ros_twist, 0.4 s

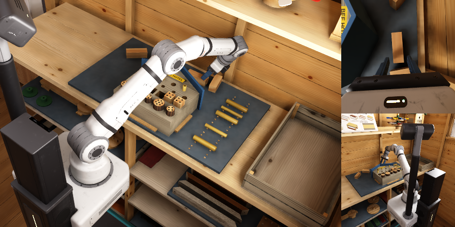R 710 -92 957, -4 47 -88, 100 8 0, 49. Base. Camera -523 -658 2049, 60 36 -71, 58 -81 9

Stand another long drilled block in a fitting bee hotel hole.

twist: {linear: {x: 0.001, y: 0.000, z: -0.057}, angular: {x: 0.00, y: 0.00, z: 0.00}}
gripper: {position: 0.049}
cmd_vel: {linear: {x: 0.000, y: 0.000}, angular: {z: 0.000}}
